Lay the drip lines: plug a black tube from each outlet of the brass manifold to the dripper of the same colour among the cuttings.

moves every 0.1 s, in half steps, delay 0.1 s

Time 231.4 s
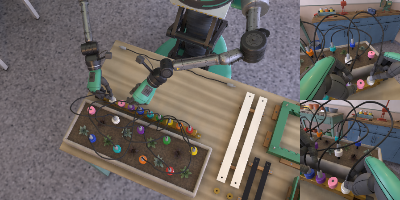C569 R435831382545585472461491408000t516540625i517556627m507544569r490541561l478540555e417774500 L460820376448582522540501592006t515468624i516438625m506457575r490460566l478461560e579774403

Lt500498500i500502500
Rt500505498i501492497m500500501r500500502l501500501 Lt500495500i500504500
Rt499498499i500500499m500500504r500499503l500500502 Li500504500
Rt499493500i499505499m500500505r500499505l500500503 Lt500496500i500504500
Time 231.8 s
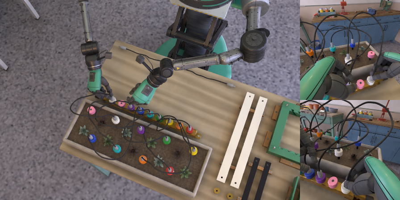C569 R435831382545585472461491408000t516540625i517556627m507544570r490541562l479540556e417774500 L460820376448582522540501592001t515465624i516441625m506457574r490460566l478461560e579774403

R499500503t499492500i499505499r500499503l500500502 Lt500496500i501504500
Ri499504499r500500502l500500502 Lt500496500i501505500
Rt500498500 Lt500496500i501505500
Ri500501500
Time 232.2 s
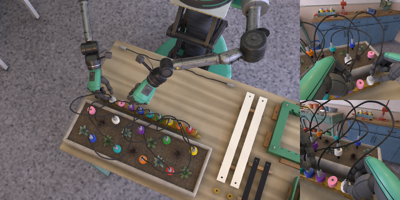C569 R435831383545585473461491408006t515532625i516561625m507544574r490540566l478540559e417774501 L460820376448582522540501592000t515460624i517446626m506457574r490460566l478461560e579774403

R500498500l501499501 L502498499t500495498i500506498m500500499l501500499
R496492502i500499500 L505490498t501488496i502512496m500500497r500500497l501499498
R492482506 L513478494l501500497
R484466514503500501500 L526460491t501495499i501504499m500500497r500500497l501500497
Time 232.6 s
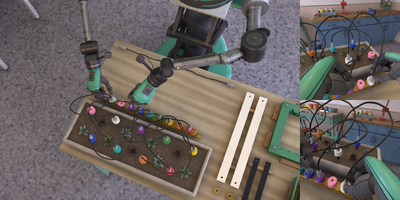C569 R434830383545585473461491408006t515532625i516561625m507544574r490540566l479539560e417774501 L461819376448582522540501592000t515458624i517448626m506457572r490460564l479461558e580774403

R480454520 L537440486t500496499m500500497r500500497
R482450534501500508500 L547424482m500500497l500499498e540468502
R486454548502502514500 L552416479m500500497r500499498e544462505
R494466560503502521500 L555420487499502498500
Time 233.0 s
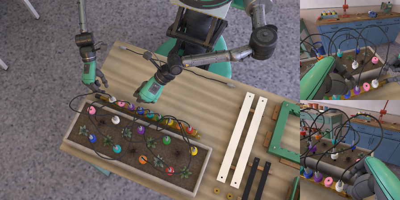C569 R430821389541587474461491408005t515532625i516561625m507544574r490540566l479539560e416772507 L470805372448582522540501592000t515459624i517448626m506456569r490460561l479460555e587769403

R503478566505502526500 L553430496495500493500
R510490563506502528500e498490551 L547450512489500490500e519484503
R513498555510500528500t500504500i500498500 L543468529481498487500m500500501e533468510
R517506547512500527500t500506500i500495500 L544486544477498482500e533458516
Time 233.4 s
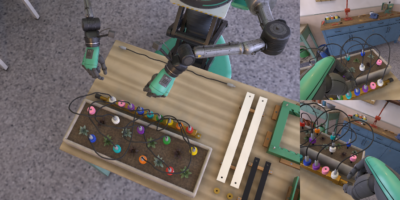C569 R430817402523594476461486409005t515532625i516561625m507544574r490540566l479539560e415769519 L481792373452586517540504592000t515459624i517448626m506456567r490459560l479460555e596764404

R520514541514502527500t500506500 L542498551474498476500
R521512537516502526500t500506500i501495500e502488504 L546506550475498474500t500496498
R521512537516502526500t500505500i501495500 L552514543479498472500
R521514537516502526500t500504500i501495500 L559528535482498469500i500504498
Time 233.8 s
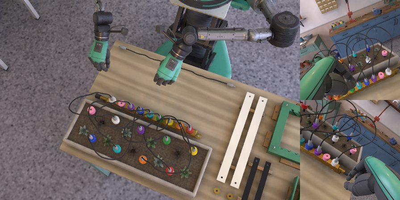C569 R433820412504599486462488408000t515540625i516555626m507544574r490540566l479539560e415769523 L491792382467594499539515591000t515459624i517448626m506456568r490459560l479460555e602756408

R521518537516502526500t500504499i500497499 L564540526487498466500
R522516536516502526500t500510497i501491497m500500498r500500498l500500498 L568544520491498465500i501503499
R522516536517502528500m500500497r500500497l501500497 L569546518490498463500
R521516537517502528500t501506498i501495498m500500497r500500497 L570546519490498463500t501497499
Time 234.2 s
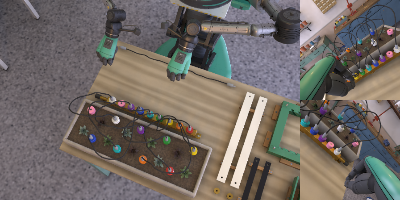C569 R437823420484599497463491408000t515542625i516553626m507544573r490540565l479539559e415767521 L506801388491599489541514590000t515459624i517447626m506456568r490459560l479460555e606753410

R521516537516502526500t501505498m500500497r500500497l500500497 L572546519490498463500e510490507
R521516537516502526500m500500497l500501498 L572548519490496463500e504492505
R521516537516502526500i501495499r500501498 L570548519491496465500e502494504
R521518537516502526500i501496499l500501499e506496458 L569548518491498465500
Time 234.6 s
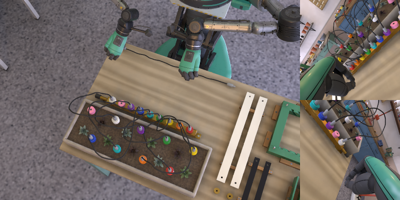C569 R441827429464593509463494407000t515542624i517553626m507544569r490540561l479539555e416764515 L523811392518597481543509590000t515459624i518448626m506456568r490459560l479460555e609752411

R521518537516502526500t500504499 L571546517488498464500
R521518537514502527500t500500499i500499499m500500501r500500501l500500501 L572548519488498464500t500500499i500500499m500500501r500500501l500500501
R521518537514502527500t500494500i499505500m500499504r500500502l500499503 L572550519491496465500t500506500i499494500m500500504r500500502l500500502
R521518537516502526500t500490500i499508500m500500505r500498503l500499504 L571548517491496465500t500510500i499489500m500500506
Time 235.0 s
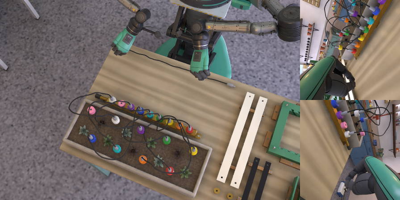C569 R445830437447583519462497408000t515541624i517554626m507544569r490541561l479540555e418763505 L539821395543587474543505590000t515460624i518447625m506457569r490459561l479460555e608752411

R521520537516504526500t500491500m500500504r500499503 L569550518488498464500i498491501r500500502l500500502
R519522538516504526500e528498429 L566552517488498464500i499495500r500500502
R518524536516502526500i499502500r500500502l501500501e530502430 L564552516490496467500t500501500r500500502l500500502e462512488
R516526532512500523500r500501502e531510436 L559552515492496471500r500500502
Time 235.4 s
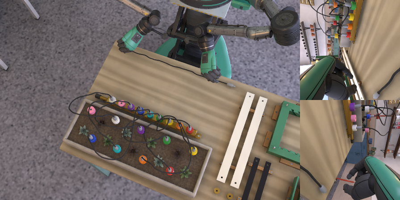C569 R448834446433568529460500408005t515532624i516561626m507544574r490540565l478539559e422762492 L555831399564570469542501591007t515469624i516438626m506456574r490459564l478460558e604755409

R515528528510502517500 L550548515491498475500
R512526521507502512500e523514457 L535538511495500483500r500501501l501501501
R506520513e520500471 L518524505496500491500r500501501
R503512507501500502500e510500487 L508512503498500496500
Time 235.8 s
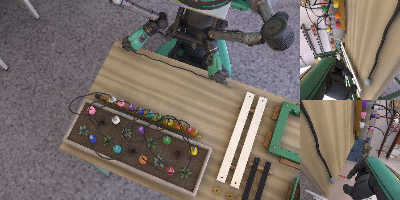C569 R451840451425558533460500409006t515532624i515562626m507544574r490540566l479539559e428765480 L565840401574558466541500591007t515469624i516438625m506456574r490460566l479461559e598759406

hold
hold
Lt500499500
hold
hold
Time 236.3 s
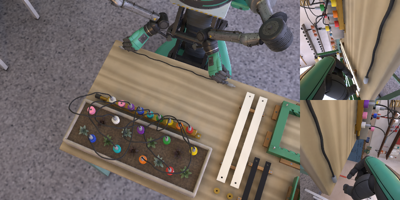C569 R451841452425557533459500409006t515532624i515562626m507544574r490540566l479539559e429765478 L566841401575557466541500591007t515469624i516438625m506456574r490460566l479461559e596760405

R500498500
R500496500
hold
hold
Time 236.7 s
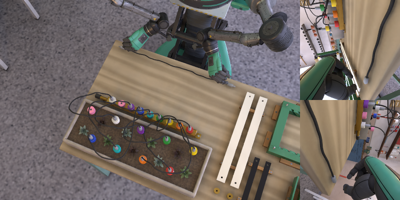C569 R451840452425557533459500409006t515532624i515562626m507544574r490540566l479539559e429765478 L566841401575557466541500591006t515468624i516438625m506456574r490460566l479461559e597760406

hold
R500520500 L498518501
R501538497501498502500 L499538503
R501544497 L499544503500498500500
R502540499 L498538501
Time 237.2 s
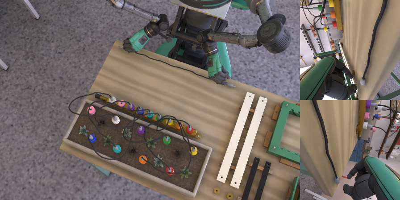C569 R451844451425557533460501408006t515532624i515562626m507544574r490540566l479539559e430768476 L566845402575557466541500591006t515468624i516438625m506456574r490460566l479461559e594763404

R501532502 L498530501
R501522502 L501522502
R500512500 L501512502
hold
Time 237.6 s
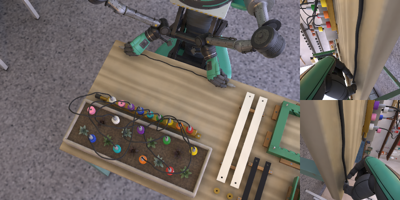C569 R451852451424556533460500408006t515532624i515562626m507544574r490540566l479539559e431772473 L565852402576557467540500592006t515468624i516438625m506456574r490460566l479461559e591768403

hold
Rt500502500i500497500 Li500502500
Rt500504500i501494500 Lt500497501i500504501
Rt500504500
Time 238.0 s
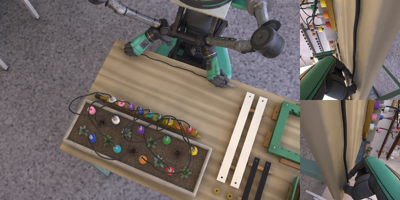C569 R451852451424556533460500408005t515533624i515561626m507544574r490540566l479539559e431773473 L565852402575557467540500592006t515468624i515438626m507456574r490460566l479461559e591768403

Rt500504500i501492499 Lt500496501i501506500
Rt500504500i501491499 Lt500495500i501509499
Rt500504500 Lt500494500i501509499
Rt500504500 Lt500494499i501509498
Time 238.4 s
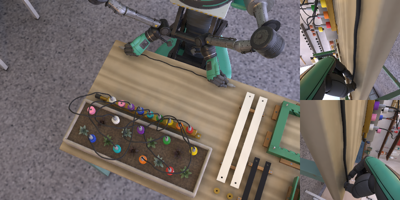C569 R451852451424556533460500408000t515538624i516558627m507544574r490540566l479539559e432773473 L565852402575557467540500591000t515463625i515441627m507456574r490460566l479461559e591768403

Rt500502500 Lt500494500i502510498
Rt501504499i502489497r500500499 Lt500495499
Rt501507498i503485496m500500497r500500497l500500498 Lt501491497i502513496m500500498r500500499l500500499
Ri502486496 Lt501491497m500500497r500500497l500500498
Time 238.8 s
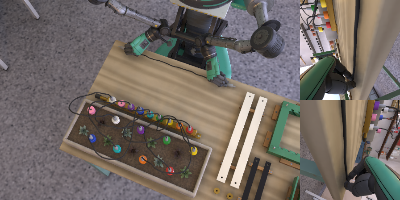C569 R451852451424556533460500408000t515539625i516556627m507544574r490540566l479539559e432773473 L565852402575557467540500591000t515460625i516443627m506456574r490460566l479461559e591768403

Rm500500497r500500497l500500497 Lt501491497m500500497l500500497
Rm500500497r500500497 Li502513496m500500497r500500497
Rm500500497l500501498 Lm500500497l500499498
Rr499501498 Lm500500497r500499498
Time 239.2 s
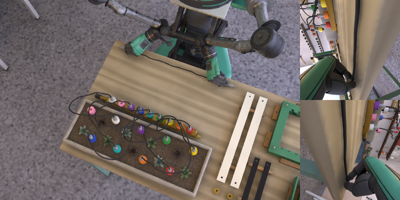C569 R451852451424556533460500408000t515539625i516555626m507544570r491540562l479539556e432773473 L565852402575557467540500591000t515461625i516445627m507456570r490460562l479461556e591768403

Rl500501499 Ll500499498
hold
R499500503
R501492502498500495500 L501494502503500503500
R504482500496500491500i502488496e493478514 L496482502506502508500l501500501
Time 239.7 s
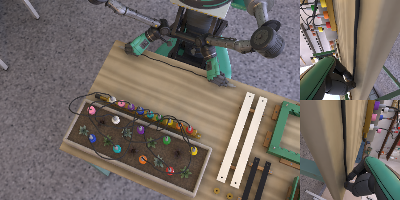C569 R451852451425557533460500408000t515539625i516554626m507544568r490541561l478541555e431773473 L565852402575557467540500591000t515461625i516445626m507456568r490459561l478460554e591768403

R507464497492502486500 L486462498508504514500
R508448492487504480500t500508497 L475446493515504520500r500499499e557450516
R501440478484504474500m500500498r500501499l500500499 L466434487519504524500m500500499r499499498l500500499e573448527
R494440466484506470500r500501498l500500498 L460428478521504528500m500499498l500500498e584458533
